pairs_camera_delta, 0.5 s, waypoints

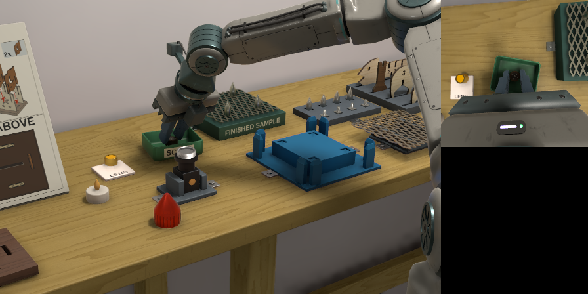R -93 -24 1409, -33 63 71, 80 -22 56, 23. Camera 576, 1 -92 -40

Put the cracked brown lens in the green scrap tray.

position x=+0 y=+9 z=+4 rotation rx=+0.1 ry=+0.0 rz=+0.1 grip=+15
